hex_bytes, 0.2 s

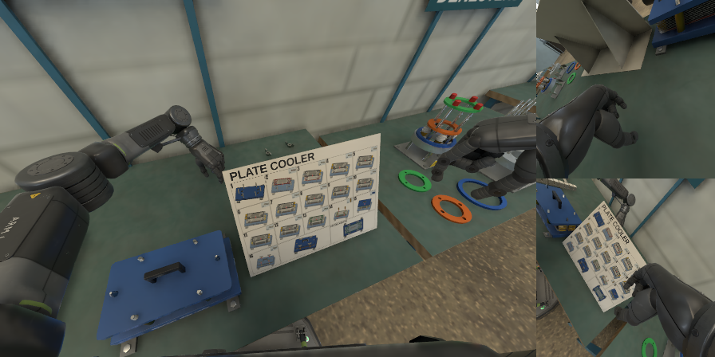R 316 225 192, 0 100 0, -75 0 66, 25, tips 15 19 124, 15 74 125, 6 43 74, -10 40 66, -22 39 60. L -200 487 440, 0 100 0, -88 0 48, 33, tips 15 -13 125, 15 -80 125, 6 -44 74, -10 -41 66, -21 -39 59. Base. Head -3 46. Camera 538, 0 75 67, 100 0 0

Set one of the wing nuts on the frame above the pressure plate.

7FD80E800800800800C028008008008008008008008008008008008008008008007FA80B808800800800A6E8008008008008008008008008008008008008008008007EE7F47BC800800
